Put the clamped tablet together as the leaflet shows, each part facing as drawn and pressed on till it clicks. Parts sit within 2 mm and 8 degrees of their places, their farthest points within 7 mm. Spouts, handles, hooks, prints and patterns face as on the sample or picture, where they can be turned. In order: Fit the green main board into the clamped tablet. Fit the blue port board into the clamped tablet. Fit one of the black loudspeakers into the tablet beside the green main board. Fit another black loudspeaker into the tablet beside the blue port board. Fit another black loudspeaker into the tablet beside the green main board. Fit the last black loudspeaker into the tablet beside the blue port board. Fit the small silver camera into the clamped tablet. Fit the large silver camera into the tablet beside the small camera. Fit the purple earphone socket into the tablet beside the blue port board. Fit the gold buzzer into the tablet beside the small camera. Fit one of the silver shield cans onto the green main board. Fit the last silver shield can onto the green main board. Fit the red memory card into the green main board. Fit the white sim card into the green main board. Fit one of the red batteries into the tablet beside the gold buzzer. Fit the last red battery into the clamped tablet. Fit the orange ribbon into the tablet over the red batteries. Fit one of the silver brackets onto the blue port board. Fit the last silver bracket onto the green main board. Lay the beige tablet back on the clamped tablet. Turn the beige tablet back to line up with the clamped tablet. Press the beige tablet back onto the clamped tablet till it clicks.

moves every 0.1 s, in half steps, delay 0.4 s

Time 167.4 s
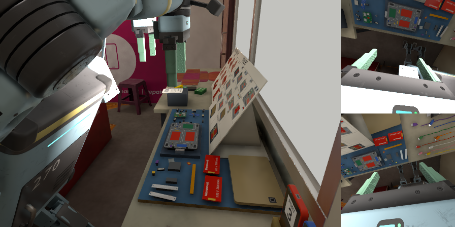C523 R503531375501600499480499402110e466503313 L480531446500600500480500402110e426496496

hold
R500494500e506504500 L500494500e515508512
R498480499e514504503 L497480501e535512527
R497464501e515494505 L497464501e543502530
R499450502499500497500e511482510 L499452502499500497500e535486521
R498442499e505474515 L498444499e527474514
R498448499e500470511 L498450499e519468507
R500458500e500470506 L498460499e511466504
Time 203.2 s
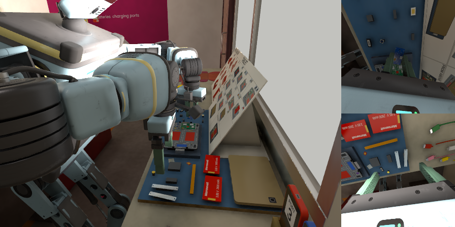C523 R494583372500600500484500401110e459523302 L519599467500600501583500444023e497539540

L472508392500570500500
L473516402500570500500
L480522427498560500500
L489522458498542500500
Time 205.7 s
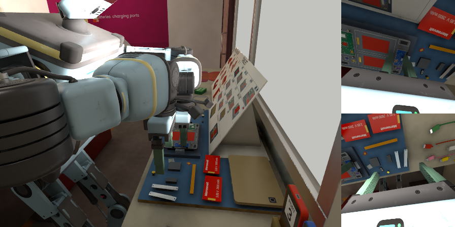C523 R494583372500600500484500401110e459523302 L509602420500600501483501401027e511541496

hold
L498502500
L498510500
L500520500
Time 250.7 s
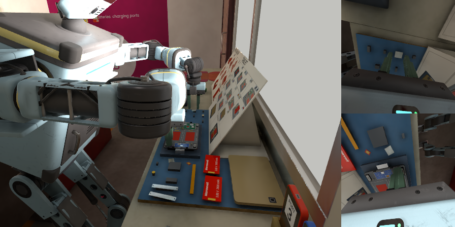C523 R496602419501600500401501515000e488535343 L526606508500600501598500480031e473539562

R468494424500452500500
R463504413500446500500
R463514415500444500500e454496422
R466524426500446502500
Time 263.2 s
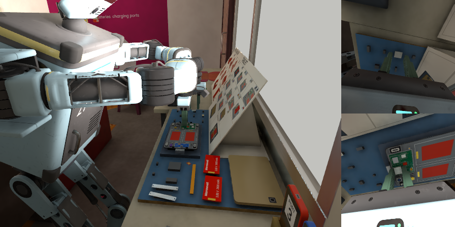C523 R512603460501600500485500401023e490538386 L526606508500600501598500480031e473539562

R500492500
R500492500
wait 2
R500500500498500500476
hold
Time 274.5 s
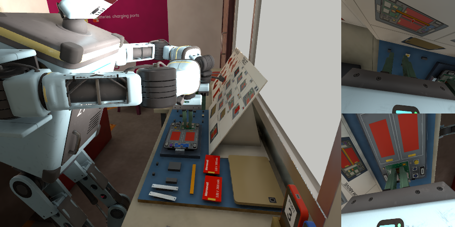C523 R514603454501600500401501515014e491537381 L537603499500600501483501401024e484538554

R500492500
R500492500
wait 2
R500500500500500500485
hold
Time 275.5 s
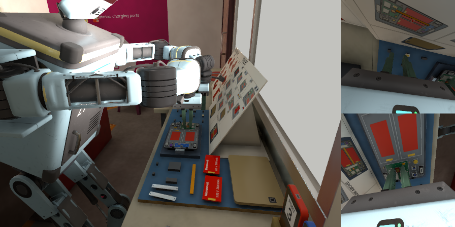C523 R514601454501600500401501515014e491537380 L537603499500600501483501401024e484538554

R498518500
R498522500
R498528500
R498530500
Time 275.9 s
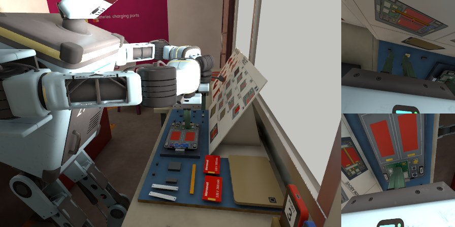C523 R514601454501600500401501515000e491537380 L537603499500600501483501401024e484538554

L502502500
hold
hold
R498508500 L500502484
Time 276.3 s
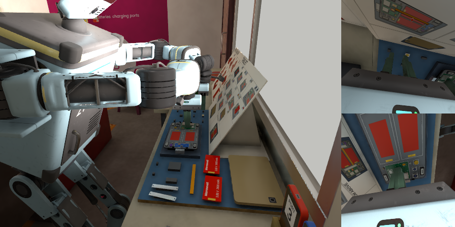C523 R514603454502600501401502515000e491537380 L536603499500600501483501401024e484538554

R498488500498502502500 L498504468e516496486
R497478494500514502500 L496512463
R496474481500530500540 L495518471
R496480461500552500540e504478460 L496516485
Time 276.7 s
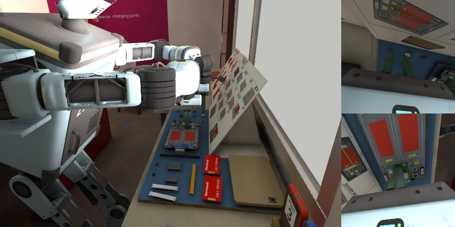C523 R514603454502600501401502515000e491537380 L536603499500600501483501401024e484538554

R494480447500570500540
R493484437500578502539 L500500500
R493490435500578502500
R495494435500578500500
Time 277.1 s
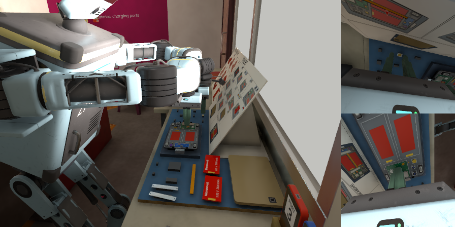C523 R514600453501600500402501522000e491535378 L536605493500600501483501401024e487539551

R495494435500580500500
R497496433500580500500
R499498434500578500500
R499500434500578502500
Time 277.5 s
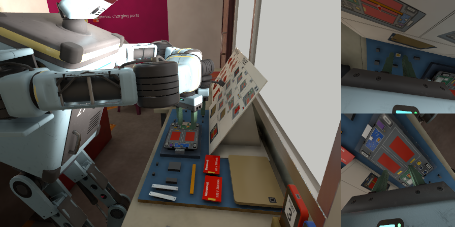C523 R512596440501600500431501573058e492531365 L535606492500600501483501401024e487539551

R501500436500578502500
R503502436500580500500
R505504436500578500500e482492448
R509508435500578502500
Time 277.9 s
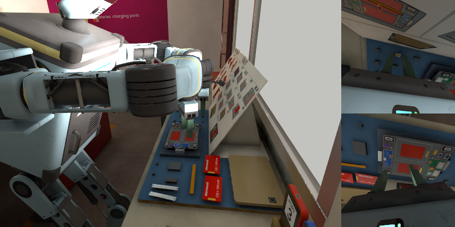C523 R512595425502600500485500599058e490530351 L535606492500600501483501401024e487539551

R515510435498578502500
R521514440498578500500
R528518447500580500500
R541524460500580500500
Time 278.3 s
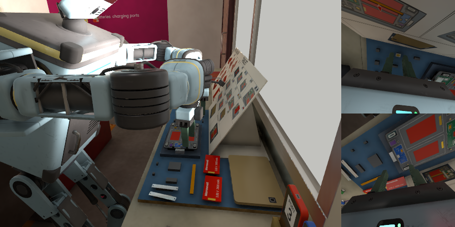C523 R512595413501600500536499593058e486529338 L535606492500600501483501401024e487539551

R549528475500578500500
R549528493500578500500
R544524507500574500500e515510530
R533516512500556500500
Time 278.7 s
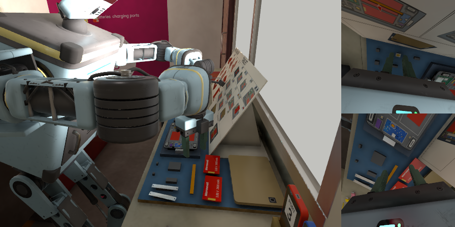C523 R517598398501600500586499550058e482530329 L535606492500600501483501401024e487539551

R519508508500534500500
R508504505500516500500
hold
hold
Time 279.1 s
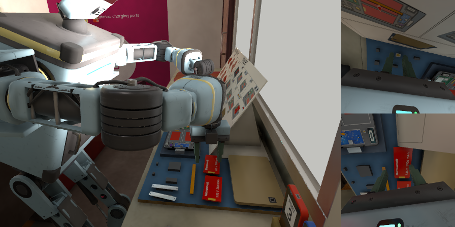C523 R527604395500600500600500494058e484534332 L535606492500600501483501401024e487539551

hold
L502508500
L502514498
L500514498
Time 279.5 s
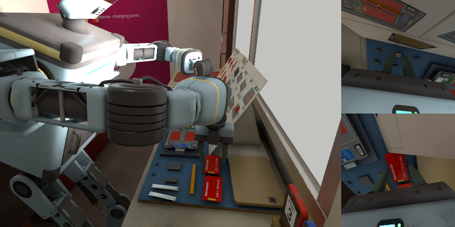C523 R530605396500600500598500478058e485534335 L535606492500600501483501401024e487539551

L500510500
hold
hold
hold
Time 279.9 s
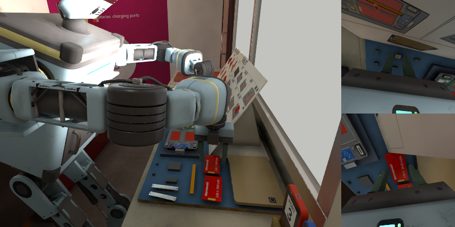C523 R530605396500600500598500478058e485534335 L536608492500600501483501401024e488540551

L500500500500500500487
hold
hold
hold
L500498500
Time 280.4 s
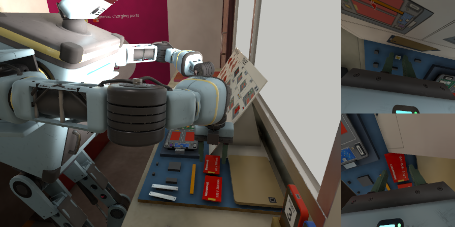C523 R530605396500600500598500478058e485534335 L536609492500600501483501401024e488540551

L500492500
L497480494
L492470481
L483464454
L469462420
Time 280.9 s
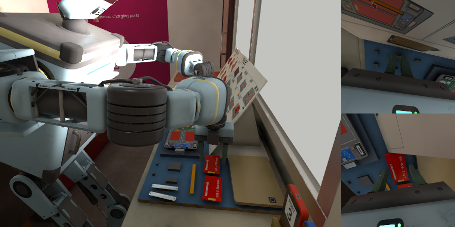C523 R530605396500600500598500478058e485534335 L536609492500600501483501401014e488540551

L457468397e542488450
L454480388e547490439
L456492392
L458506403
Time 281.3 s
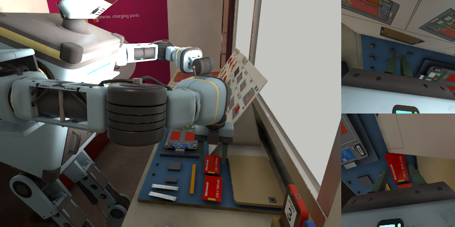C523 R530605397500600500598500478058e485534335 L533602485500600501483501401014e489539549

L470514426
L483520456
L492516481
hold
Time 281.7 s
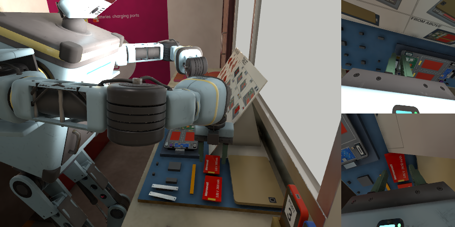C523 R530605396500600500598500478058e485534335 L524598464500600501483501401014e499537536

L500502500
hold
hold
L500504500
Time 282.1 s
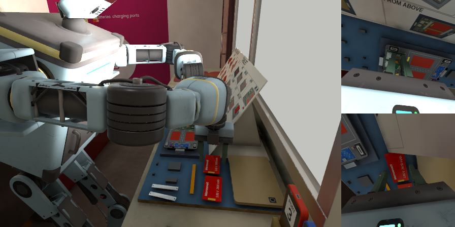C523 R530605396500600500598500478058e485534335 L520601453500600501484501401014e503540528

L500508500500502500500
L500508500
L500504500500500500505
hold
hold
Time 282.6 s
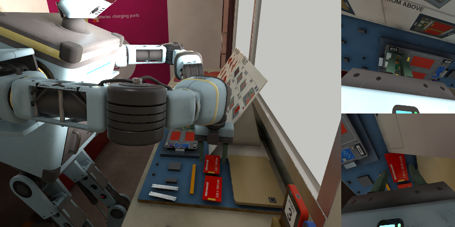C523 R530605396500600500598500478058e485534335 L520602453500600501483501401014e503540528

hold
hold
L500498500
L500494500
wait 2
L500498500500500500481
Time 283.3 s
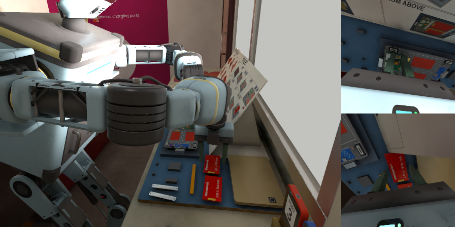C523 R530605396500600500598500478058e485534335 L520603453500600501483501401019e503540528

hold
hold
hold
L500502500
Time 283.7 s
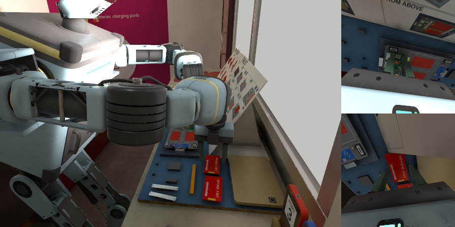C523 R530605396500600500598500478058e485534335 L519602453500600501483501401019e503540528

L500510500
L500518500
L500522500
L500528500
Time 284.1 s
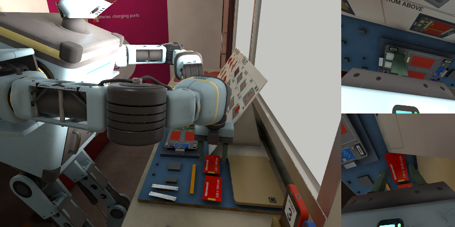C523 R530605396500600500598500478058e485534335 L519602453500600501483501401000e503540528

L500530500
hold
hold
hold
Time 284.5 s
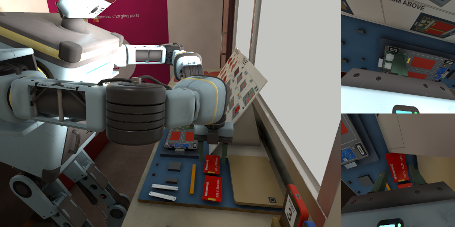C523 R530605397500600500598500478058e485534335 L519603453501600501483501401000e503541528

R506508499 L500508500
R506514499 L500490500
R504512500 L500486500
R500506500
R498504500
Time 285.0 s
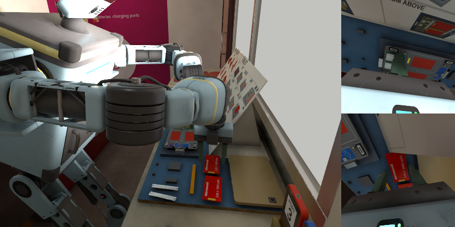C523 R529605397500600500598500478058e485534335 L519603453501600501483501401000e503541528

hold
hold
hold
R500500500500502500481
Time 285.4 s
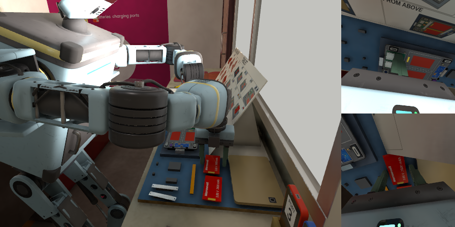C523 R531607396500600500598500478058e485536335 L520602453500600501483501401000e503540528

hold
hold
hold
R500500500 L500498502
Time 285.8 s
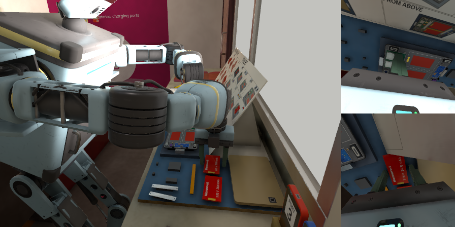C523 R530608396500600500598500478058e485536335 L520601453500600501483501401000e503540528

R499490494 L499490508
R497480490500496498500 L500482522
R493478489500486498500 L496478554e474480551
R485482494500472500500 L493478584
R474478501500448502500 L492484604
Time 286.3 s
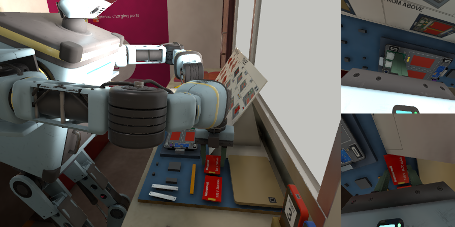C523 R530608396500600500597500477047e485536335 L519601453500600501483501401000e503540528

R467474506498430500500 L494492610
R464474514500424500500 L492500604
R463478524500422502500 L492506588
R464484532500422502500 L497510562
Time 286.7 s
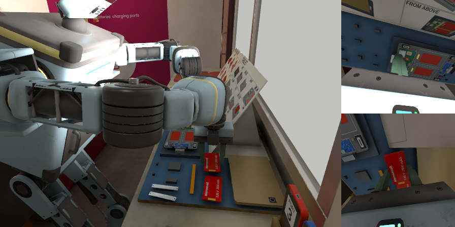C523 R529603394501600500599499488047e484533332 L519597464501600501483501401000e498537538

R468486539500422500500 L500512536
R471490541500422500500e510490521 L498508514
R475492544500422500500e511490525
R475496544500422500500e511496525 L500500500
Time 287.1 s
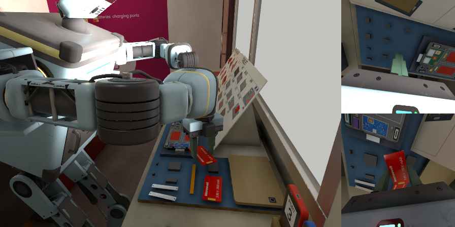C523 R521598397501600500590500543047e483531331 L517596486500600501483501401000e483536555

R477498546500422500500e513500530 Le500494500
R479500546500422500500e512502534
R479500546500422500500e512502536
R479502548502422500500e512504538
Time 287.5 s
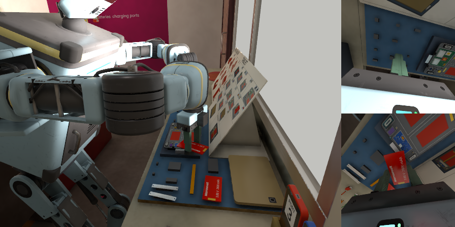C523 R515596405501600499557500582047e485529335 L517598491500600501483501402000e480537558

R481504548502422500500
R481504546500422500500
R483506546500422500500
R485508549500420500500
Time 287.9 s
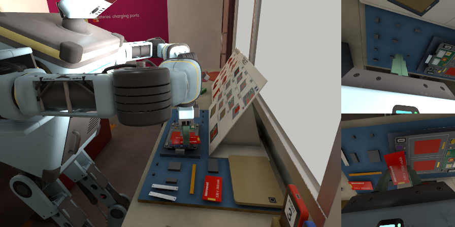C523 R509595416501600499494501600047e488529342 L517598491500600501483501401000e480536558

R485510547500420500500
R485514541500422500500
R488516535500426500500
R491516523502444500500
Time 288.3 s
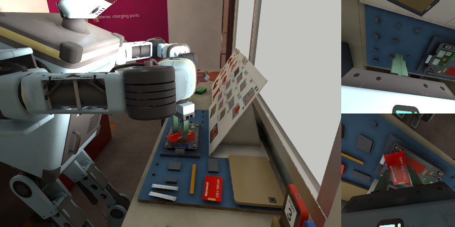C523 R505596427501600500439501579047e490530351 L517598491500600501483501401000e480536558

R497512510502466500500
R500506502500484500500
hold
hold
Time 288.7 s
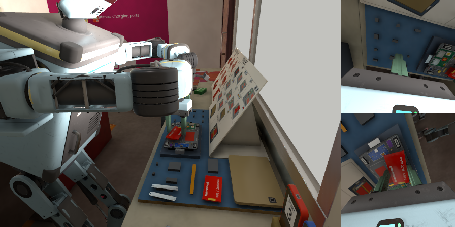C523 R502599436501600500405501531047e491533360 L517598491500600501483501401000e480536558

R500504500500500500500
R498510500
R498512500
R500510500
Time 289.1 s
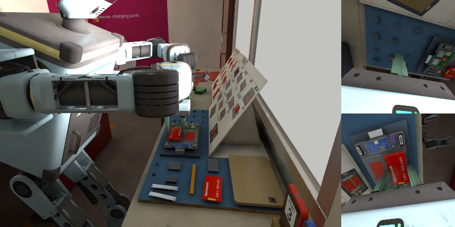C523 R502601437501600500401501516047e491534361 L517598491500600501483501401000e480536558

R500512500
R500518498
R500526498e500506502
R500530500
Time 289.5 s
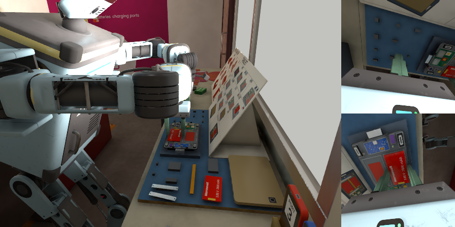C523 R501602437501600500401501515047e491535361 L517598491500600501483501401000e480536558

hold
hold
hold
hold
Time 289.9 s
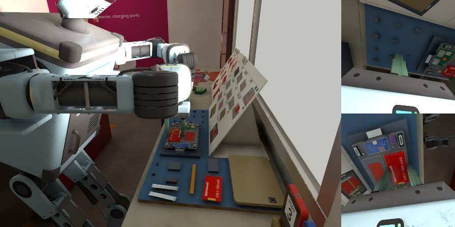C523 R501603437501600500401501515047e491534361 L517598491500600501483501401000e480536558

R500516500
R500504500500500500510
R500502500500500500505
R498500500
R498492500
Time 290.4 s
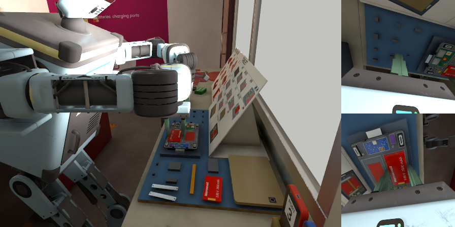C523 R501603437501600500401501516047e491534361 L517598491500600501483501401000e480536558

R500482498500498500500
R506474487500488500500
R512470467500474500540
R524474430500456500540
